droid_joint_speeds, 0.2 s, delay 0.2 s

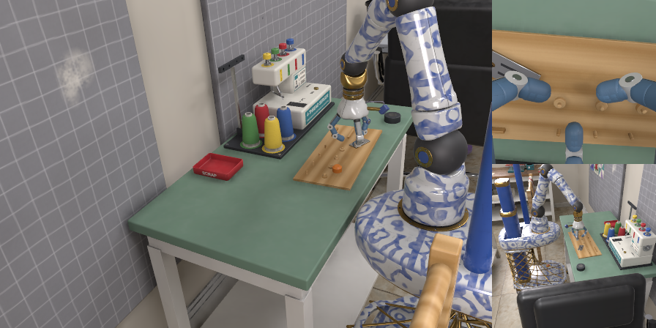R joints 28 15 -12 122 5 43 -112, 348 -234 793, 0 0 -100, 37 93 0, 46, tips 0 -31 132, 26 15 132, -27 15 133. Torso joints 381. Base. Camera -84 981 1470, 49 -72 -50, -85 -52 -10

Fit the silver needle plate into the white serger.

[-0.01, -0.01, 0.00, 0.01, -0.01, 0.00, 0.01, 0.68, 0.000, 0.000, 0.000, 0.000, 0.000, 0.000, 0.000, 0.000, 0.000, 0.000, 0.000, -0.176, -0.01]
